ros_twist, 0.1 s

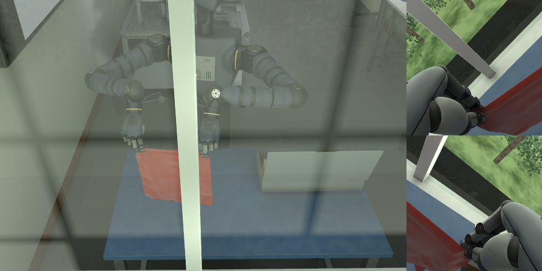R 602 -103 307, 0 0 -100, 97 25 0, 0, tips 15 42 124, 26 47 125, 5 42 123, -10 43 56, -22 42 51. L 565 141 307, 0 0 -100, -100 -6 0, 0, tips 15 -39 126, 19 -52 126, 5 -46 125, -10 -43 56, -22 -42 51. Base. Camera 1681 477 1272, -76 -23 -60, -28 96 -2

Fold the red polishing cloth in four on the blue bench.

right_twist: {linear: {x: 0.000, y: 0.000, z: 0.000}, angular: {x: 0.00, y: 0.00, z: 0.00}}
right_gripper: {position: 0.000}
right_thumb: {thumb_x: 0.000, thumb_y: 0.000, thumb_z: 0.000}
right_index: {index_x: 0.000, index_y: 0.000, index_z: 0.000}
right_middle: {middle_x: 0.000, middle_y: 0.000, middle_z: 0.000}
right_ring: {ring_x: 0.000, ring_y: 0.000, ring_z: 0.000}
right_little: {little_x: 0.000, little_y: 0.000, little_z: 0.000}
left_twist: {linear: {x: 0.000, y: 0.000, z: 0.000}, angular: {x: 0.00, y: 0.00, z: 0.00}}
left_gripper: {position: 0.000}
left_thumb: {thumb_x: 0.000, thumb_y: 0.000, thumb_z: 0.000}
left_index: {index_x: 0.000, index_y: 0.000, index_z: 0.000}
left_middle: {middle_x: 0.000, middle_y: 0.000, middle_z: 0.000}
left_ring: {ring_x: 0.000, ring_y: 0.000, ring_z: 0.000}
left_little: {little_x: 0.000, little_y: 0.000, little_z: 0.000}
cmd_vel: {linear: {x: 0.000, y: 0.000}, angular: {z: 0.00}}
